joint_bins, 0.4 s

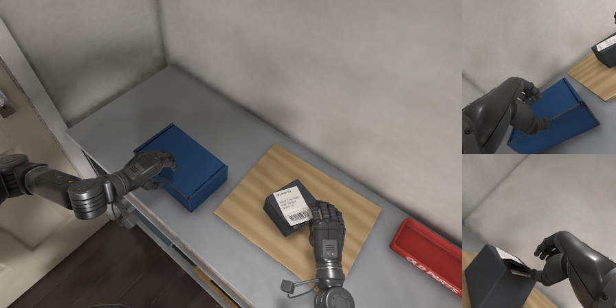R joints 55 28 -17 42 130 -50 -96, 732 -283 115, 67 55 -50, 39 31 87, 28, tips 13 24 125, 21 66 125, 4 67 125, -12 67 121, -27 69 109. L joints 59 31 -61 120 1 -86 65, 548 82 133, 51 -1 -86, -86 2 -51, 42, tips 15 -19 124, 21 -75 125, 4 -75 125, -12 -76 121, -28 -77 110. Torso joints 236. Base. Camera 312 -314 856, 46 35 -81, 65 -76 4

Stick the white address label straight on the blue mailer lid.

127 130 128 133 127 130 132 75 130 130 128 128 128 128 128 128 128 128 128 128 128 128 128 128 128 128 128 128 128 128 109 128 128 128 128 128 128 128 128 128 128 128 128 128 128 128 128 128 128 128
